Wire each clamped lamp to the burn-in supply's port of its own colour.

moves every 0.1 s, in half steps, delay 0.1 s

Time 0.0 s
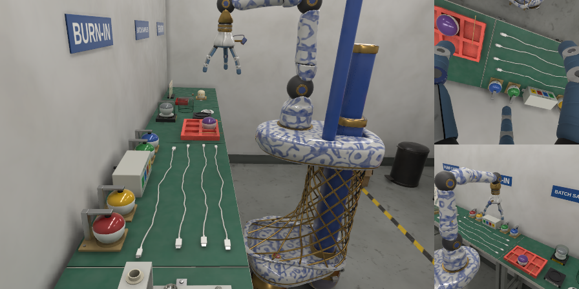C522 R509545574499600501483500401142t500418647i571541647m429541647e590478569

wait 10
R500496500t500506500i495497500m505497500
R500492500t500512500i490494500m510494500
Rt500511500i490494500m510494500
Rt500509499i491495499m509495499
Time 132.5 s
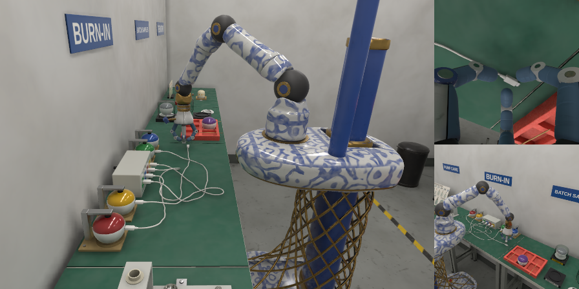C522 R467630571501600494493506600029t500478633i519512632m481511632e507506540

R505514506502504501500
R502504501
hold
hold
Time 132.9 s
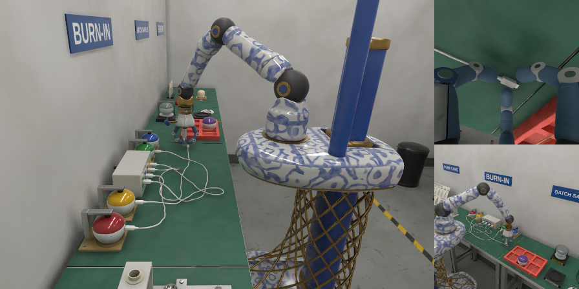C522 R468633572500600495496505600029t500478633i519512632m481511632e507508541

hold
R503502502
R508504503500498500500
R511506502
R509506501500498500500
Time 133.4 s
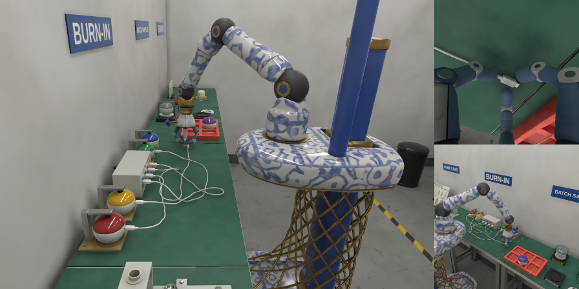C522 R469633573500600495495505600029t500478633i519512632m481511632e507509542

R508506503
R509506504500498500500
R508508503
R503510499
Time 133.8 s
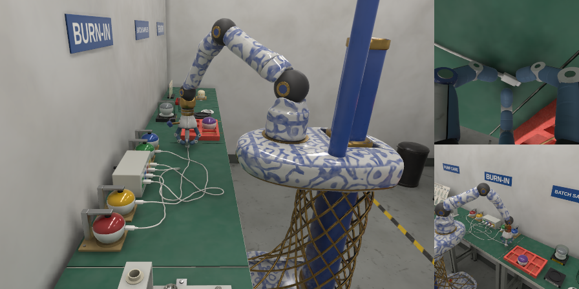C522 R471635574500600495494505600029t500478633i519512632m481511632e507509543

R500512500
R500512500
R500510500
R500500500
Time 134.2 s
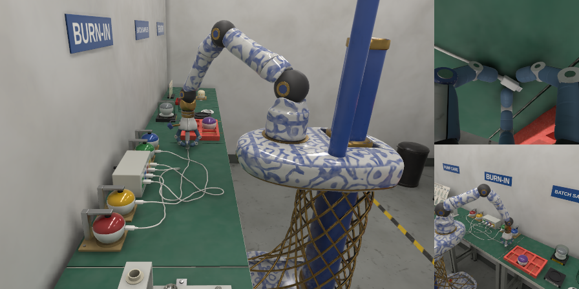C522 R471637573500600494493506600028t500478632i519512632m481511632e507511543

hold
hold
hold
hold
hold
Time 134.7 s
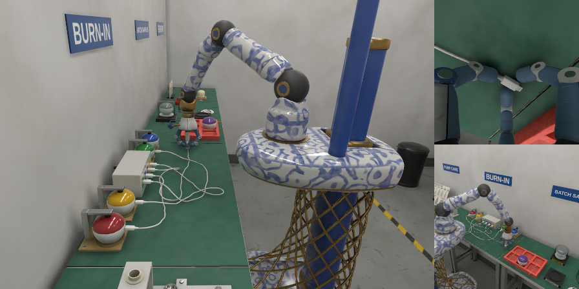C522 R471637573500600495493505600028t500478632i519512632m481511632e507511543

hold
R500502500t500506500i495497500m505497500
R500504500t500505500i496497500m504497500
Rt500502499i497498499m503498499
R501506503t500498500i499499500m501499500
Rt500498500i496498500m504498500
